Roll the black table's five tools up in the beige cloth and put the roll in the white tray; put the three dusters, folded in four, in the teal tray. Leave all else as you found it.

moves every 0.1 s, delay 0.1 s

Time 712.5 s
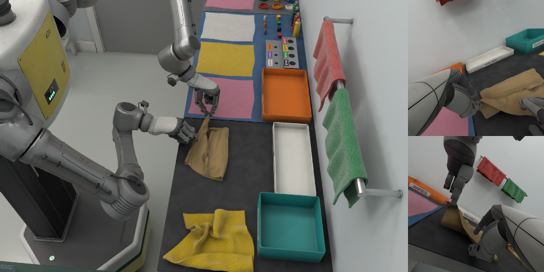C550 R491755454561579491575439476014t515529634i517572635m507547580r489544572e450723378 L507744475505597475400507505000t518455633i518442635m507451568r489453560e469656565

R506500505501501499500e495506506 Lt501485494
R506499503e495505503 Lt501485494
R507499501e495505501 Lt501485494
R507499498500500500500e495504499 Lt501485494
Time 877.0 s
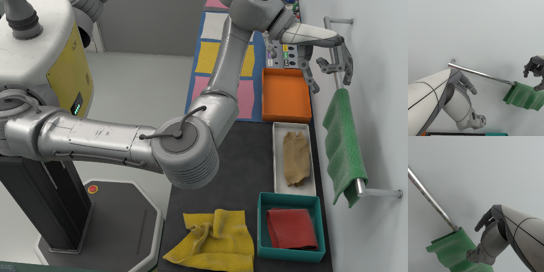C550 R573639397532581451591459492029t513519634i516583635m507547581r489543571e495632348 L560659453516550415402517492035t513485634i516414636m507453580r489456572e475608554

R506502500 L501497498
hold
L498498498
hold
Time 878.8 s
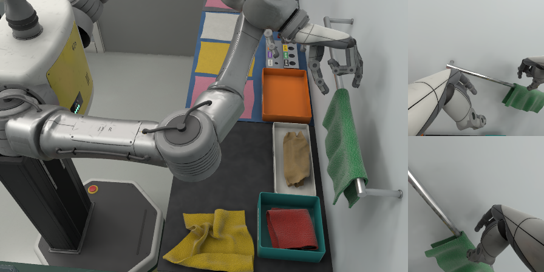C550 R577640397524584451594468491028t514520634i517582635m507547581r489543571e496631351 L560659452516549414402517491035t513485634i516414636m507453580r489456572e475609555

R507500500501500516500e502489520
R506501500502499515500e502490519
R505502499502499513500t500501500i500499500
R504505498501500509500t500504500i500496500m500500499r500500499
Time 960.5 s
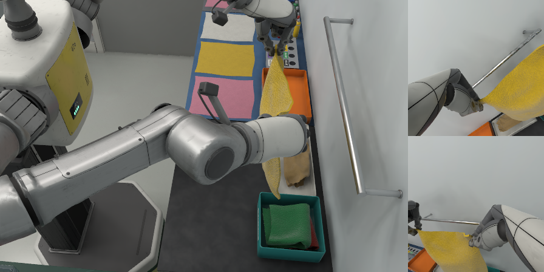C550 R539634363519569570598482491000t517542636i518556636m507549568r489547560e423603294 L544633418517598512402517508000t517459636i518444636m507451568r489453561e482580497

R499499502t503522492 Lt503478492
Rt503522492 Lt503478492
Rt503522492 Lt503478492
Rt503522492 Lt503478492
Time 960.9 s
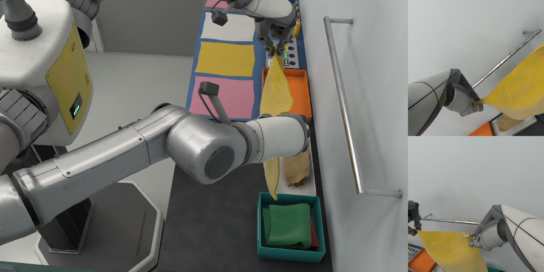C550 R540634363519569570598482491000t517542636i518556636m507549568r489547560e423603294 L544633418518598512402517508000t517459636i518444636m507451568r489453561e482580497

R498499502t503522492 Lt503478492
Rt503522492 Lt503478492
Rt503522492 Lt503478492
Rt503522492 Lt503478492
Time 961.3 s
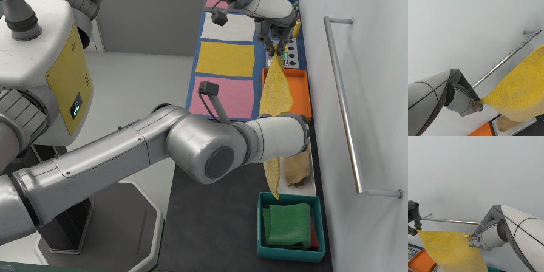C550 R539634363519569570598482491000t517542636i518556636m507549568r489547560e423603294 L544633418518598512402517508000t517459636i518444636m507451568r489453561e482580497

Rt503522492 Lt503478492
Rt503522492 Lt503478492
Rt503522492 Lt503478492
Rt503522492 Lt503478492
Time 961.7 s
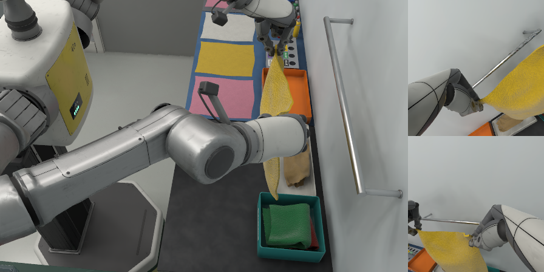C550 R539634363519569570598482491000t517542636i518556636m507549568r489547560e423603294 L544633418518598512402517508000t517459636i518444636m507451568r489453561e482580497

Rt503522492 Lt503478492
Rt503522492 Lt503478492
Rt503522492 Lt503478492
Rt503522492 Lt503478492
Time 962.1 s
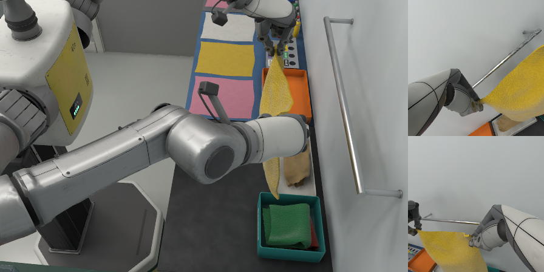C550 R539634363519569570598482491000t517542636i518556636m507549568r489547560e423603294 L544633418518598512402517508000t517459636i518444636m507451568r489453561e482580497

Rt503522492 Lt503478492
Rt503522492 Lt503478492
Rt503522492 Lt503478492
Rt503522492 Lt503478492
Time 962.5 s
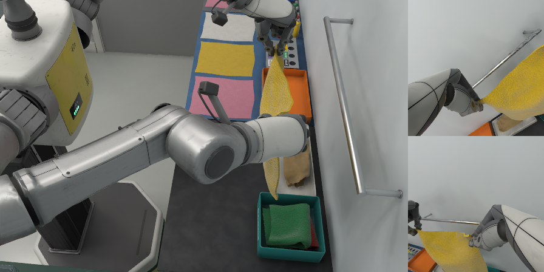C550 R539634363519569570598482491000t517542636i518556636m507549568r489547560e423603294 L544633418518598512402517508000t517459636i518444636m507451568r489453561e482580497

Rt503522492 Lt503478492
Rt503522492 Lt503478492
Rt503522492 Lt503478492
Rt503522492 Lt503478492
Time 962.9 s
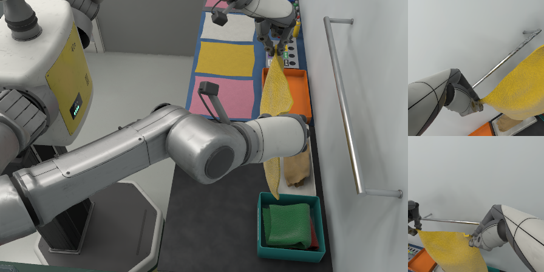C550 R539634363519569570598482491000t517542636i518556636m507549568r489547560e423603294 L544633418518598512402517508000t517459636i518444636m507451568r489453561e482580497

Rt503522492 Lt503478492
Rt503522492 Lt503478492
Rt503522492 Lt503478492
Rt503522492 Lt503478492
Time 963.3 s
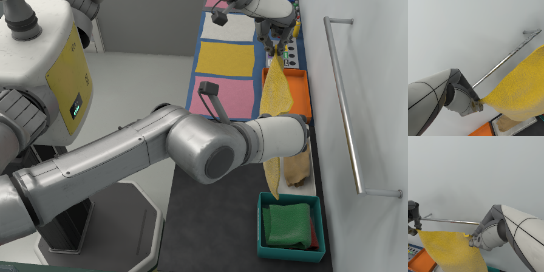C550 R539634363519569570598482491000t517542636i518556636m507549568r489547560e423603294 L544633418518598512402517508000t517459636i518444636m507451568r489453561e482580497

Rt503522492 Lt503478492
Rt503522492 Lt503478492
R499498502t503522492 L499498501500501499500t503478492
R500495502500500499500t503522492 L500495501t503478492
R502488501500500497500t503522492 L502488501500500497500t503478492
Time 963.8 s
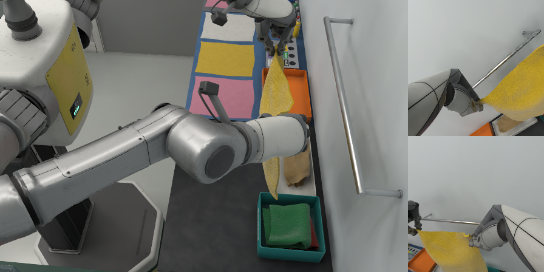C550 R540633363519569570598482491000t517542636i518556636m507549568r489547560e423603294 L545633418519598512402518508000t517459636i518444636m507451568r489453561e481580497

R504478500499500494500t503522492 L505478501499500494500t503478492
R506470500499500492500t503522492 L507469500499500491500t503478492
R508465499499500490500t503522492 L508463500499500490500t503478492
R510462499499500489500t503522492 L509461500499500489500t503478492
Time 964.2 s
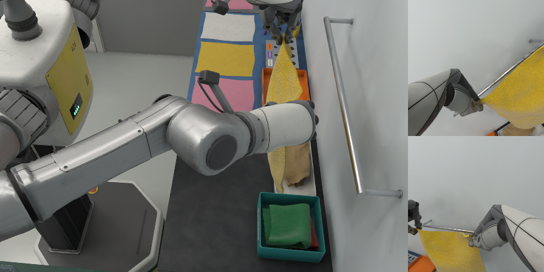C550 R543622362526568569595471491000t517542636i518556636m507549568r489547560e424602295 L548621417529595511404528508000t517459636i518443636m507451568r489453561e478577497

R510462499499500489500t503522492 L509461500499500489500t503478492
R511462499500500489500t503522492e507493506 L510462500499500489500t503478492e490490492
R512463499500500489500t503522492e508492506 L511462500499500489500t503478492
R512463499499500489500t503522492e510493507 L512464500499500489500t503478492
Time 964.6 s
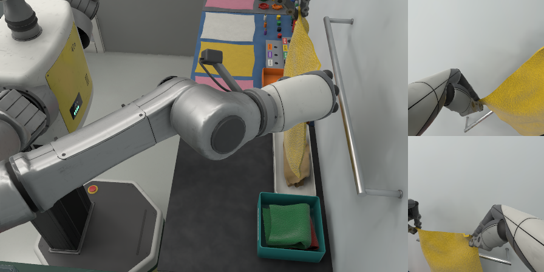C550 R549606361536563568590457492000t517542636i518556636m507549568r489547560e426599297 L554605417543590510410543507000t517459636i518443636m507451568r489453561e474572495

R514466499499500490500t503522492 L514466500499500489500t503478492
R517467499499500490500t503522492 L516468500499500490500t503478492
R519469499499501490500t503522492 L518469501499500490500t503478492
R519471499500501491500t503522492 L519471500499500490500t503478492
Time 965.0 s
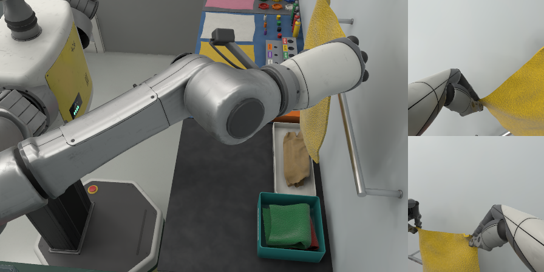C550 R557592360545559567583444493000t517542636i518556636m507549568r489547560e431597300 L562590416555583509417555507000t517458636i518443636m507451568r489453561e472571492

R518473500500500491500t503522492 L518473500499500491500t503478492
R519478499500500493500t503522492 L518478500500500492500t503478492
R520486499500501495500t503522492 L520486501500500494500t503478492
R521493500500501497500t503522492 L521494500t503478492
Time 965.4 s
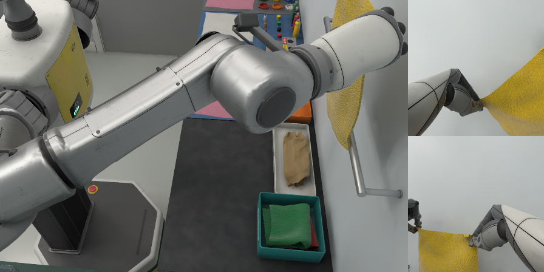C550 R566583359550555567577437493000t517542636i518556636m507549568r489547560e440598303 L571581415563577509423563507000t517458636i518443636m507451568r489453561e474572487

R521497500t503522492 L522498500t503478492
R520499500t503522492 L520500500t503478492
R518500500t503522492e521504509 L518500501t503478492
R514499500t503522492e518503509 L513499501t503478492
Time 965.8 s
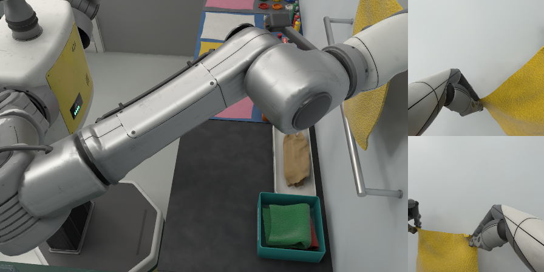C550 R575583358551554567577436493000t517542636i518556636m507549568r489547560e448600306 L580581415564577509423563506000t517458636i518444636m507451568r489453561e478576483

R508498501t503522492 L507498501t503478492
R502498501t503522492 L503499501t503478492
R499498502t503522492 L500499501t503478492
Rt503522492 Lt503478492
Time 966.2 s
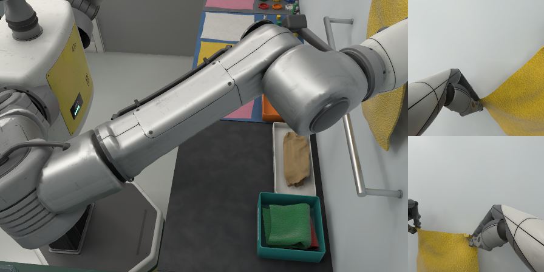C550 R578583357551554567576436493000t517542636i518556636m507549568r489547560e451600307 L583581414564576508423564506000t517458636i518444636m507451568r489453561e479578481

Rt503522492 Lt503478492
Rt503522492 Lt503478492
Rt503522492 Lt503478492
Rt503522492 Lt503478492
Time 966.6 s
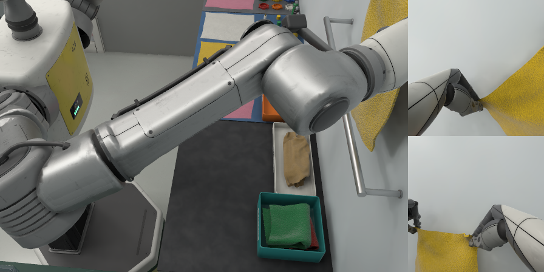C550 R578583358551554567576436493000t517542636i518556636m507549568r489547560e451600307 L583581414564576508423564506000t517458636i518444636m507451568r489453561e479578481

Rt503522492 L497499502t503478492
R497498502t503522492 L497499503t503478492
Rt503522492 Lt503478492
Rt503522492 Lt503478492
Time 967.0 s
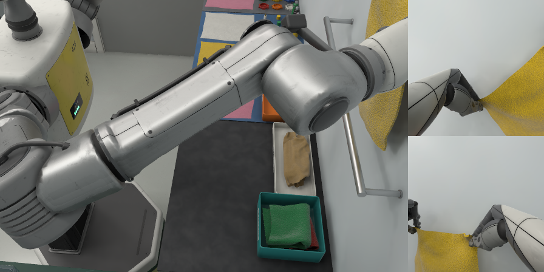C550 R578583358551554567576436493000t517542636i518556636m507549568r489547560e451600307 L583581415564576508423564506000t517458636i518444636m507451568r489453561e479578482

Rt503522492 Lt503478492
Rt503522492 Lt503478492
Rt503522492 Lt503478492
Rt503522492 Lt503478492
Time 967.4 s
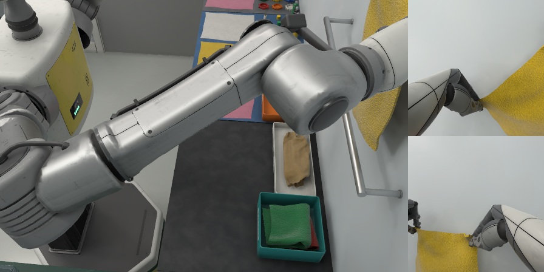C550 R578583358551554567576436493000t517542636i518556636m507549568r489547560e451600307 L583581415564576508423564506000t517458636i518444636m507451568r489453561e479578482

Rt503522492 Lt503478492
Rt503522492 Lt503478492
Rt503522492 Lt503478492
Rt503522492 Lt503478492
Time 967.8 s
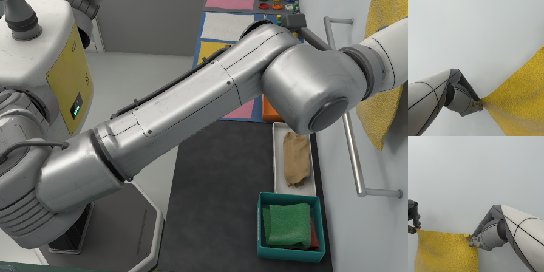C550 R578583358551554567576436493000t517542636i518556636m507549568r489547560e451600307 L583581415564576508423564506000t517458636i518444636m507451568r489453561e479578482

Rt503522492 Lt503478492
Rt503522492 Lt503478492
Rt503522492 Lt503478492
Rt503522492 Lt503478492
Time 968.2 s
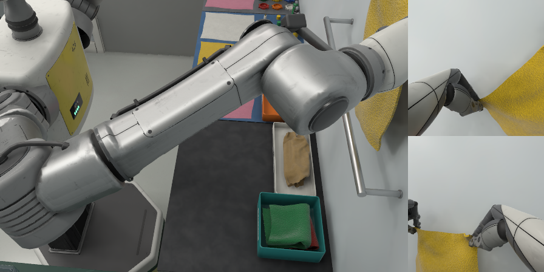C550 R578583358551554567576436493000t517542636i518556636m507549568r489547560e451600307 L583581415564576508423564506000t517458636i518444636m507451568r489453561e479578482

Rt503522492 Lt503478492
Rt503522492 Lt503478492
Rt503522492 Lt503478492
Rt503522492 Lt503478492
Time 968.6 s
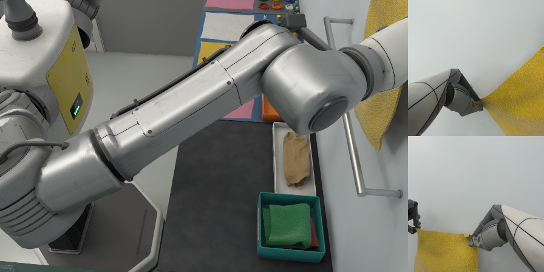C550 R578583358551554567576436493000t517542636i518556636m507549568r489547560e451600307 L583581415564576508423564506000t517458636i518444636m507451568r489453561e479578482

Rt503522492 Lt503478492
Rt503522492 Lt503478492
Rt503522492 Lt503478492
Rt503522492 Lt503478492
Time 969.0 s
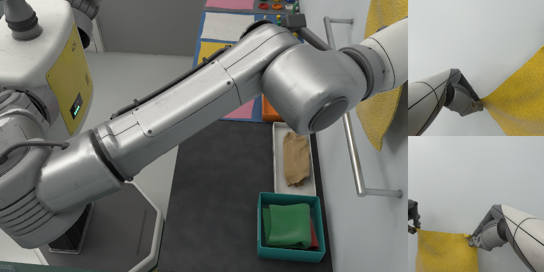C550 R578583358551554567576436493000t517542636i518556636m507549568r489547560e451600307 L583581415564576508423564506000t517458636i518444636m507451568r489453561e479578482

Rt503522492 Lt503478492
Rt503522492 Lt503478492
Rt503522492 Lt503478492
Rt503522492 Lt503478492
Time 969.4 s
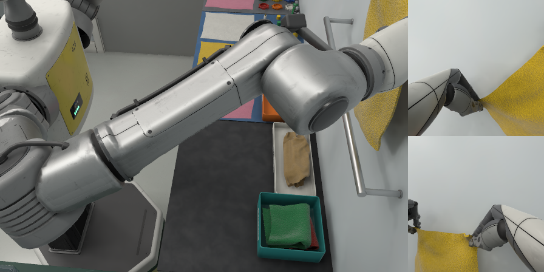C550 R578583358551554567576436493000t517542636i518556636m507549568r489547560e451600307 L583581415564576508423564506000t517458636i518444636m507451568r489453561e479578482

Rt503522492 Lt503478492
Rt503522492 Lt503478492
Rt503522492 Lt503478492
Rt503522492 Lt503478492
Rt503522492 Lt503478492
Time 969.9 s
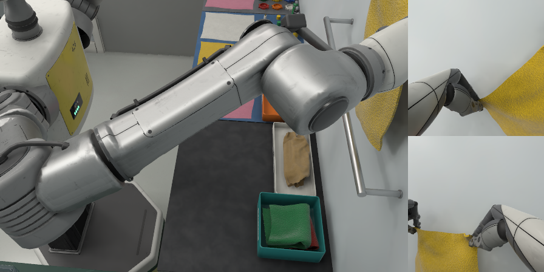C550 R578583358551554567576436493000t517542636i518556636m507549568r489547560e451600307 L583581415564576508423564506000t517458636i518444636m507451568r489453561e479578482

Rt503522492 Lt503478492
Rt503522492 Lt503478492
R499499502t503522492 L499499501t503478492
Rt503522492 Lt503478492
R501500500t503522492 L501500499t503478492
R503500497t503522492 L503501497500500499500t503478492
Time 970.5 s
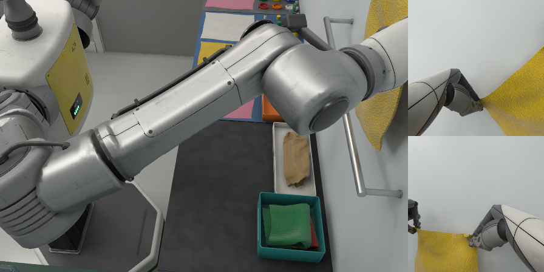C550 R578583358551554567576436493000t517542636i518556636m507549568r489547560e451600307 L583581415564576508423564506000t517458636i518444636m507451568r489453561e479578481

R505501496499500499500t503522492 L504502495t503478492
R506502495t503522492 L505502494499500498500t503478492
R505502495500500499500t503522492 L505502494t503478492
R504503495500500499500t503522492 L504503495500500498500t503478492
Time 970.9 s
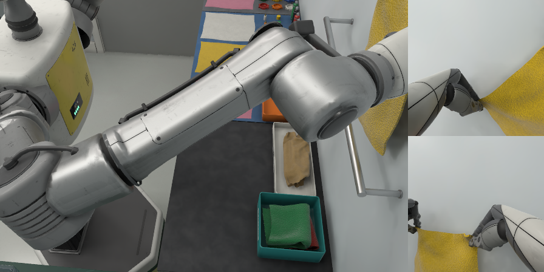C550 R581584355552554566576435493000t517542636i518556636m507549568r489547560e454603308 L586582412565575508424565506000t517458636i518444636m507451568r489453561e480580477

R502506496500500498500t503522492 L502507496t503478492
R500511497t503522492 L500512496500500498500t503478492
R499515497500500498500t503522492 L499516496t503478492
R498518497499500498500t503522492 L498518497500500498500t503478492
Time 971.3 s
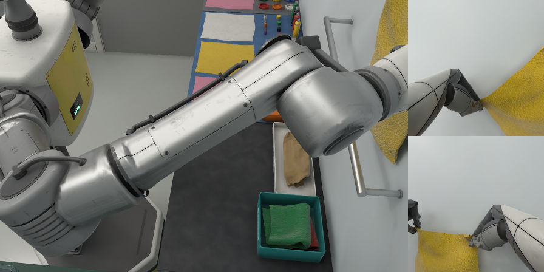C550 R582588353553553567575434493000t517542636i518556636m507549568r489547560e454607306 L587586409567574508426567506000t517458636i518444636m507451568r489453561e481581476

R497519497t503522492 L498519497t503478492
R497519498500500498500t503522492 L497520498499500499500t503478492
R497519500t503522492 L496521499499500499500t503478492
R496521501500500498500t503522492 L496522501500500498500t503478492
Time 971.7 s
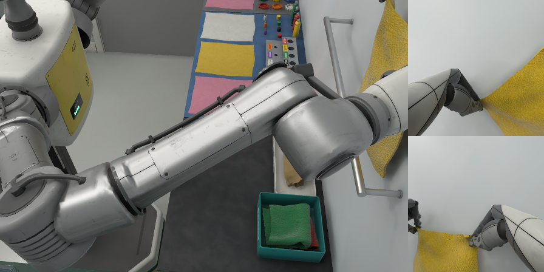C550 R582595351554552566573432494000t517542636i518556636m507549568r489547560e453610303 L587594407568573508427568506000t517458636i518444636m507451568r489453561e482582476

R495522502t503522492 L496522502t503478492
R495523502500499498500t503522492e499510495 L496522502500500498500t503478492
R495523502t503522492e499510495 L495523501t503478492
R495523503499500498500t503522492e500513494 L495523502500500499500t503478492
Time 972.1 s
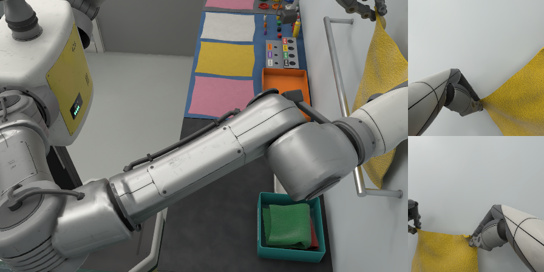C550 R581606350555550567571430494000t517542636i518556636m507549568r489547560e450614299 L586605407571570507429571506000t517458636i518444636m507451568r489453561e482582478

R493522503t503522492 L493522502500500499500t503478492
R491521503500500498500t503522492 L491521502500500498500t503478492
R484516504t503522492 L484517502500499498500t503478492
R477513505499499498500t503522492 L476513503500499498500t503478492
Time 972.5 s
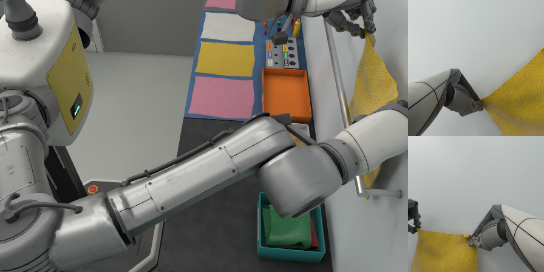C550 R579616350557549566569428494000t517542636i518556636m507549568r489547560e446616296 L583615407572569507431572506000t517458636i518444636m507451568r489453561e482582479

R470509505499499497500t503522492 L470510504500500498500t503478492
R467509506500500497500t503522492 L467510504500500498500t503478492
R469510507500500497500t503522492 L468512504500500497500t503478492
R472513506499499497500t503522492 L471516504500499497500t503478492
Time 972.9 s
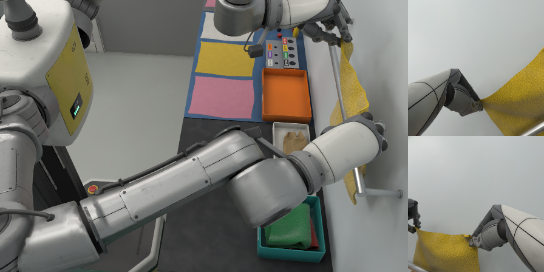C550 R568621351559547566567426494000t517542636i518556636m507549568r489547560e438614294 L573619408575566507433574506000t517458636i518444636m507451568r489453561e479578481

R475516505499499497500t503522492 L475518503500499496500t503478492
R476518504500499496500t503522492 L476520502500499496500t503478492
R479519504500499496500t503522492 L478521502500500496500t503478492
R481520504499500496500t503522491 L481521503500500497500t503478492
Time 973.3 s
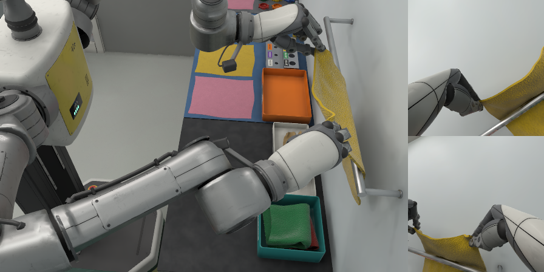C550 R557629352561544566562422494000t517542636i518555636m507549568r489547560e429617289 L561627409579561507439579505000t517458636i518444636m507451568r489453561e477576480

R484520505499500496500t503522491 L484522503500499497500t503478492
R487521504500499496500t503523492 L487523503500499497500t503478492e504507484
R490522503500499497500t503523492 L490523502500500496500t503478492e505509483
R492522502500499497500t503523492 L492523501499500496500t503478492
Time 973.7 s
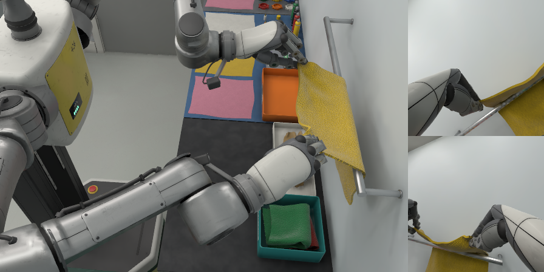C550 R551637353564541565557418495000t517541636i518555636m507549568r489547560e426621287 L555637410582557507443582505000t517458635i518444636m507451568r489453561e478578475

R494520503500500497500t503523491 L494522501499499497500t503479492
R496518503500500497500t503523491 L495519502500499497500t503479492
R497513502t503523491 L496514502t503479492
R497507501499500498500t503523492 L497508502500500499500t503479492
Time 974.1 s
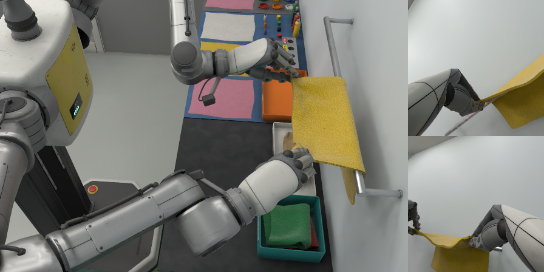C550 R549645353565538565554416495000t517541636i518555636m507549568r489547560e427623287 L553645409584553507447584504000t517458635i518444636m507451568r489453561e480582471

R498502502t503523492 L498503501t503479492
Rt503523492 Lt503479492
R499499501t503523491 Lt503479492
R499499501t503523491 Lt503479492
